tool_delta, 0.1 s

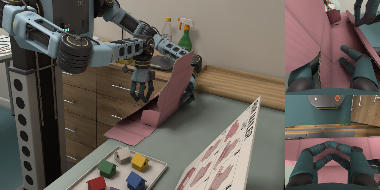R 23 467 1056, 4 100 -3, 50 0 86, 0, tips 19 -8 126, 19 1 123, -19 5 124, -19 -5 124. L 169 479 1092, -39 49 -78, -84 14 52, 37, tips 19 27 131, 19 -27 131, -19 -27 131, -19 27 131. Base. Camera 1313, 2 39 92, 100 -5 0

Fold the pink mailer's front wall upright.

R497497502500501500500t500514492i500480486m500479485r500521485 L490503505500499501485t500501501i500505498m500500500r500512502 B500500500
